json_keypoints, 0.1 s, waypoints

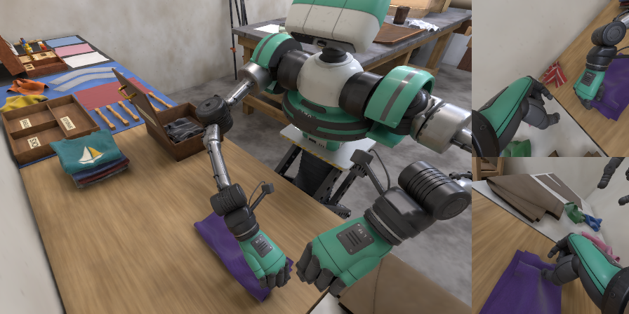R 477 210 29, -7 12 -99, 1 99 12, 15, tips 15 25 124, 15 68 126, 6 43 74, -10 40 66, -21 39 60. L 492 303 202, 4 -9 -100, -94 34 -6, 20, tips 15 -23 125, 15 -71 126, 6 -44 74, -10 -40 66, -21 -39 60. Base. Camera 749 384 641, -51 -59 -63, -75 66 0
{"right": {"points": [485.9, 195.5, 147.8, 477.1, 192.5, 26.9, 477.4, 227.4, 31.1], "thumb": [14.9, 25.3, 124.4], "index": [15.4, 67.7, 125.5], "middle": [6.3, 43.2, 74.2], "ring": [-9.7, 40.4, 66.1], "little": [-21.4, 39.1, 59.6]}, "left": {"points": [487.4, 313.5, 321.2, 473.1, 310.0, 200.4, 510.4, 296.4, 203.0], "thumb": [14.9, -22.6, 124.7], "index": [15.2, -71.0, 125.6], "middle": [6.4, -44.0, 74.1], "ring": [-10.0, -40.2, 66.2], "little": [-21.1, -38.9, 59.9]}, "base": [0.0, 0.0, 0.000]}

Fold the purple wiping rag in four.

{"right": {"points": [486.0, 211.4, 162.1, 477.3, 202.1, 41.3, 477.7, 240.3, 44.4], "thumb": [14.9, 23.0, 124.4], "index": [15.4, 70.0, 125.5], "middle": [6.6, 43.6, 73.4], "ring": [-9.7, 40.4, 66.2], "little": [-21.0, 39.3, 59.3]}, "left": {"points": [487.2, 312.6, 321.4, 472.6, 309.0, 200.7, 510.0, 295.4, 203.1], "thumb": [15.0, -22.4, 124.7], "index": [15.3, -71.1, 125.6], "middle": [6.4, -43.9, 73.9], "ring": [-10.1, -40.4, 65.5], "little": [-20.8, -38.8, 60.0]}, "base": [-0.3, -0.4, 0.000]}
